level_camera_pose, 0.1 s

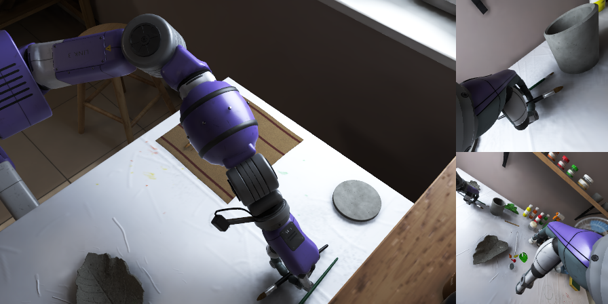R -357 526 296, 0 100 0, 63 0 -77, 96, tips 15 -12 123, 21 106 124, 4 106 125, -13 107 122. L 115 797 334, 4 100 -3, -72 5 69, 0, tips 18 -36 105, 19 -57 107, 7 -44 65, -10 -42 57. Base. Camera 1552, 0 78 62, 100 0 0
R411631324500600500563500423096t500500500i500500500m500500500r500500500 L529699334504600497428505569000t500500500i500500500m500500500r500500500 B500500500

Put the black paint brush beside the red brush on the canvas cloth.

L527694337t500498500i500503499r500501500
